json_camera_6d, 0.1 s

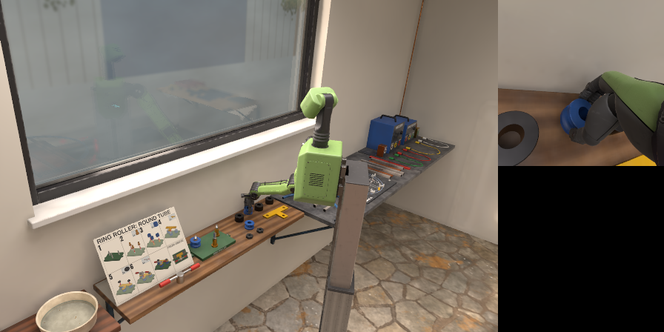R -3 269 2432, -4 91 40, -23 -40 89, 40, tips 15 21 124, 24 75 125, 6 76 125, -10 41 57. Base. Camera 1243, 5 -92 -40
{"arm": {"position": [-0.003, 0.269, 2.432], "rotation": [-0.973, 0.054, -0.225, -0.228, -0.403, 0.886], "gripper": 0.040, "thumb": [0.015, 0.021, 0.124], "index": [0.024, 0.075, 0.125], "middle": [0.006, 0.076, 0.125], "ring": [-0.010, 0.041, 0.057]}, "base": [0.000, 0.000, 0.000]}

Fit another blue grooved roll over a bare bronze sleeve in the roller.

{"arm": {"position": [-0.006, 0.255, 2.411], "rotation": [-0.959, 0.103, -0.264, -0.283, -0.412, 0.866], "gripper": 0.025, "thumb": [0.017, 0.040, 0.120], "index": [0.022, 0.063, 0.123], "middle": [0.006, 0.063, 0.121], "ring": [-0.010, 0.041, 0.057]}, "base": [0.000, 0.000, 0.000]}
